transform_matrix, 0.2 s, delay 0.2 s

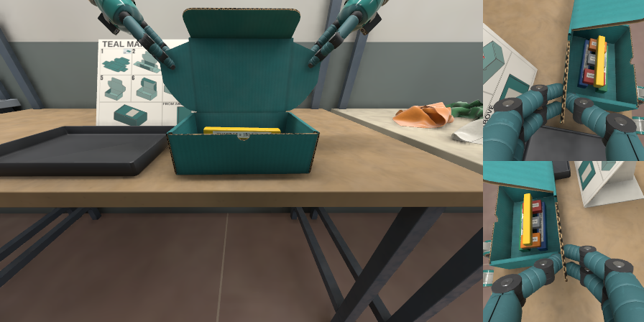R 620 -164 991, -2 65 -76, 99 -6 -8, 0, tips 0 -7 145, 12 7 146, -12 8 147. L 610 160 987, 3 -66 -75, -99 -13 8, 0, tips 0 8 145, 12 -7 146, -12 -7 146. Base. Head 0 28. Camera 191 0 963, 88 0 -47, 0 -100 0
right matrix: 0.100 0.995 -0.021 0.620 0.758 -0.062 0.650 -0.164 0.645 -0.081 -0.760 0.991; gripper: 0.000; thumb: 0.000 -0.007 0.145; index: 0.012 0.007 0.146; middle: -0.012 0.008 0.147
left matrix: 0.155 -0.988 0.026 0.610 -0.740 -0.133 -0.659 0.160 0.655 0.083 -0.751 0.987; gripper: 0.000; thumb: 0.000 0.008 0.145; index: 0.012 -0.007 0.146; middle: -0.012 -0.007 0.146
base: 0.000 0.000 0.000
head: 0.000 0.490

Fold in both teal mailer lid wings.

right matrix: 0.384 0.893 0.235 0.600 0.679 -0.445 0.583 -0.158 0.626 -0.064 -0.777 0.993; thumb: 0.000 0.008 0.137; index: 0.012 -0.004 0.141; middle: -0.012 -0.006 0.141
left matrix: 0.421 -0.865 0.272 0.592 -0.647 -0.497 -0.578 0.154 0.636 0.067 -0.769 0.992; thumb: 0.000 -0.006 0.138; index: 0.012 0.004 0.141; middle: -0.012 0.004 0.141
